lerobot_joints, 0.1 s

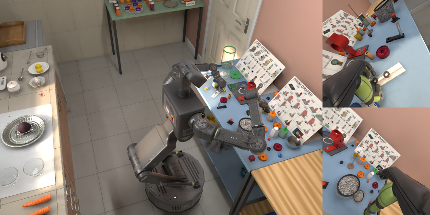R joints 97 53 -66 120 -106 98 -118, 450 -198 301, 0 0 -100, 100 0 0, 96, tips 15 -12 123, 21 106 124, 4 106 125, -13 107 122, -28 104 102. L joints 50 54 -52 74 98 -64 -57, 528 316 4, 0 0 -100, -46 89 0, 15, tips 17 -25 106, 17 -68 108, 7 -43 74, -10 -40 66, -21 -39 59. Torso joints 344. Base. Camera -559 -1071 1569, 26 64 -72, 93 -37 0
{"right_j1.pos": 97.1, "right_j2.pos": 52.7, "right_j3.pos": -65.7, "right_j4.pos": 119.7, "right_j5.pos": -105.5, "right_j6.pos": 98.4, "right_j7.pos": -118.0, "right_grip.pos": 100, "right_thumb_x.pos": 14.9, "right_thumb_y.pos": -12.0, "right_thumb_z.pos": 123.1, "right_index_x.pos": 21.1, "right_index_y.pos": 105.6, "right_index_z.pos": 124.2, "right_middle_x.pos": 3.9, "right_middle_y.pos": 106.3, "right_middle_z.pos": 125.3, "right_ring_x.pos": -12.6, "right_ring_y.pos": 106.7, "right_ring_z.pos": 121.6, "right_little_x.pos": -28.2, "right_little_y.pos": 104.3, "right_little_z.pos": 102.2, "left_j1.pos": 49.9, "left_j2.pos": 53.6, "left_j3.pos": -52.2, "left_j4.pos": 74.1, "left_j5.pos": 97.8, "left_j6.pos": -64.2, "left_j7.pos": -56.9, "left_grip.pos": 16, "left_thumb_x.pos": 16.9, "left_thumb_y.pos": -25.3, "left_thumb_z.pos": 106.1, "left_index_x.pos": 17.1, "left_index_y.pos": -67.9, "left_index_z.pos": 107.7, "left_middle_x.pos": 6.6, "left_middle_y.pos": -43.3, "left_middle_z.pos": 74.1, "left_ring_x.pos": -9.9, "left_ring_y.pos": -40.3, "left_ring_z.pos": 66.0, "left_little_x.pos": -21.4, "left_little_y.pos": -38.8, "left_little_z.pos": 59.2, "t1.pos": 344.0, "forward.pos": 0.0, "left.pos": 0.0, "turn_left.pos": 0.0}

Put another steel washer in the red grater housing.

{"right_j1.pos": 97.1, "right_j2.pos": 52.7, "right_j3.pos": -65.7, "right_j4.pos": 119.7, "right_j5.pos": -105.5, "right_j6.pos": 98.4, "right_j7.pos": -117.9, "right_grip.pos": 100, "right_thumb_x.pos": 14.9, "right_thumb_y.pos": -12.0, "right_thumb_z.pos": 123.1, "right_index_x.pos": 21.1, "right_index_y.pos": 105.6, "right_index_z.pos": 124.2, "right_middle_x.pos": 3.9, "right_middle_y.pos": 106.3, "right_middle_z.pos": 125.3, "right_ring_x.pos": -12.6, "right_ring_y.pos": 106.7, "right_ring_z.pos": 121.6, "right_little_x.pos": -28.2, "right_little_y.pos": 104.3, "right_little_z.pos": 102.2, "left_j1.pos": 50.0, "left_j2.pos": 53.6, "left_j3.pos": -52.1, "left_j4.pos": 74.1, "left_j5.pos": 97.8, "left_j6.pos": -64.3, "left_j7.pos": -56.9, "left_grip.pos": 10, "left_thumb_x.pos": 17.9, "left_thumb_y.pos": -29.4, "left_thumb_z.pos": 106.1, "left_index_x.pos": 17.6, "left_index_y.pos": -62.9, "left_index_z.pos": 107.7, "left_middle_x.pos": 6.6, "left_middle_y.pos": -43.3, "left_middle_z.pos": 73.8, "left_ring_x.pos": -10.0, "left_ring_y.pos": -40.7, "left_ring_z.pos": 65.4, "left_little_x.pos": -21.4, "left_little_y.pos": -39.4, "left_little_z.pos": 59.4, "t1.pos": 344.0, "forward.pos": 0.0, "left.pos": 0.0, "turn_left.pos": 0.0}
